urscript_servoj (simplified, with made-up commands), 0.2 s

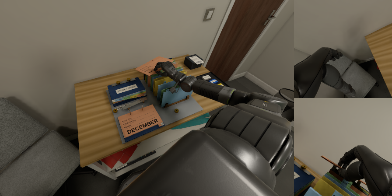R joints -17 65 -2 95 60 19 4, 495 -473 200, 82 9 -57, 56 6 82, 0, tips 15 40 123, 24 55 125, 6 55 125, -10 42 56, -22 42 51. L joints 86 34 -50 97 58 -106 47, 524 172 441, 0 0 -100, -100 0 0, 96, tips 15 12 123, 21 -106 124, 4 -106 125, -13 -107 122, -28 -104 102. Torso joints 375. Base. Head -38 50. Camera 53 -49 663, 50 -40 -77, -62 -79 0
right: servoj([-0.2935, 1.1362, -0.0264, 1.6552, 1.0416, 0.3292, 0.0640])
right: rq_move(255)
right: set_thumb([0.015, 0.040, 0.123])
right: set_index([0.024, 0.055, 0.125])
right: set_middle([0.006, 0.055, 0.125])
right: set_ring([-0.010, 0.042, 0.056])
right: set_little([-0.022, 0.042, 0.051])
left: servoj([1.5072, 0.5859, -0.8749, 1.6934, 1.0058, -1.8470, 0.8191])
left: rq_move(0)
left: set_thumb([0.015, 0.012, 0.123])
left: set_index([0.021, -0.106, 0.124])
left: set_middle([0.004, -0.106, 0.125])
left: set_ring([-0.013, -0.107, 0.122])
left: set_little([-0.028, -0.104, 0.102])
set_torso([0.375])
set_base([0.000, 0.000, 0.0000])
set_head([-0.6642, 0.8732])

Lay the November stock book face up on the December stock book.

right: servoj([-0.2703, 1.1346, -0.0427, 1.6467, 1.0461, 0.3794, 0.0548])
right: set_thumb([0.017, 0.057, 0.116])
right: set_index([0.022, 0.046, 0.121])
right: set_middle([0.005, 0.046, 0.120])
right: set_ring([-0.011, 0.044, 0.055])
right: set_little([-0.021, 0.041, 0.052])
left: servoj([1.5066, 0.5867, -0.8747, 1.6936, 1.0059, -1.8466, 0.8188])
